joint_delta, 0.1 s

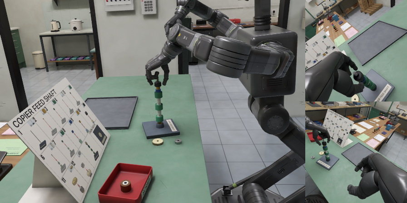R joints 138 71 -100 117 119 -67 35, 376 -194 337, -17 39 -91, 92 40 0, 26, tips 15 18 124, 15 75 125, 6 44 74, -10 40 66, -21 39 59. L joints 115 52 -95 123 77 -69 71, 452 130 217, -2 -17 -98, -99 13 0, 23, tips 15 -20 124, 15 -73 125, 6 -43 74, -10 -40 66, -21 -39 59. Torso joints 251. Base. Camera 364 1199 540, 10 -93 -35, -99 -8 -6

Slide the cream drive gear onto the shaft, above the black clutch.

R500500500500500500500501t500500500i500500500m500500500r500500500l500500500 L499511501500503502488499t500500500i500501500m500500500r500500500l500500500 B500500500
